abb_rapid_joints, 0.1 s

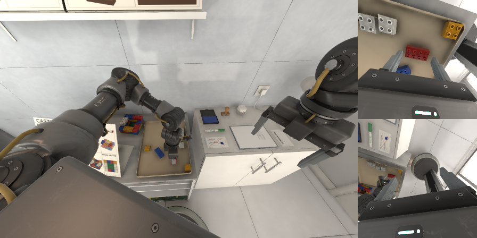R joints 136 24 -103 128 -68 37 -133, 381 -146 404, 0 0 -100, -51 -86 0, 110. L joints 86 24 -118 118 -65 -17 -62, 400 183 50, 0 0 -100, -89 -46 0, 74. Torso joints 747. Base. Camera 124 31 683, 63 27 -73, 39 -92 0
T_ROB_R: MoveAbsJ [135.8,24.1,-102.5,128.0,-68.2,36.9,-133.2], vmax, fine, tool0;
T_ROB_R: g_MoveTo 110.0;
T_ROB_L: MoveAbsJ [86.3,24.5,-117.9,118.4,-65.3,-16.5,-61.7], vmax, fine, tool0;
T_ROB_L: g_MoveTo 74.5;
Set_torso [747.4];
Set_base [0.0,0.0,0.0];

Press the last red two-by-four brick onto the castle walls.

T_ROB_L: MoveAbsJ [86.1,24.5,-117.9,118.2,-65.2,-16.6,-62.0], vmax, fine, tool0;
